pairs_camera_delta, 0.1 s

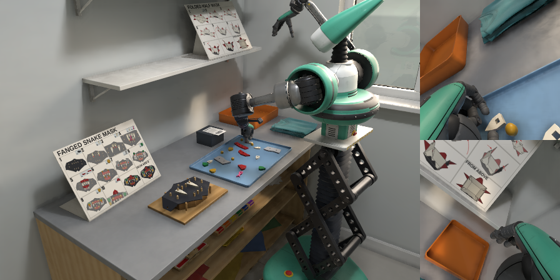R 410 -590 1979, 2 92 40, -78 -23 58, 96, tips 15 -12 123, 21 106 124, 4 106 125, -13 107 122, -28 104 102. L 221 10 2004, 3 92 40, -40 38 -83, 14, tips 18 -26 107, 17 -67 108, 7 -44 74, -10 -40 66, -21 -39 59. Base. Camera 827, -2 -92 -40

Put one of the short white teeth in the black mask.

R: position x=+0 y=+0 z=+0 | L: position x=+0 y=+10 z=+5 rotation rx=+0.1 ry=-0.1 rz=+0.0 grip=-1 thumb thumb_x=+0 thumb_y=+0 thumb_z=+0 index index_x=+0 index_y=+0 index_z=+0 middle middle_x=+0 middle_y=+0 middle_z=+0 ring ring_x=+0 ring_y=+0 ring_z=+0 little little_x=+0 little_y=+0 little_z=+0 | base forward=+0 left=+0 turn_left=+0.0
